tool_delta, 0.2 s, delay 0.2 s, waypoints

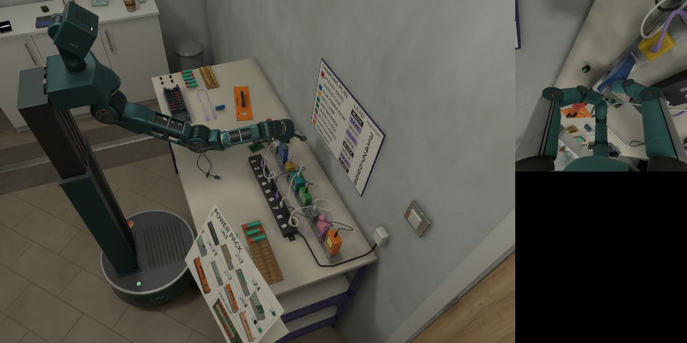R 129 1152 1143, 12 89 44, -83 34 -45, 14, tips 0 -9 135, 23 13 152, -8 5 136. Base. Camera 1298, 1 77 64, 100 -1 0

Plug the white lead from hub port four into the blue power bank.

R502502509495497496486t500504498i501500500m505496497 B500500500
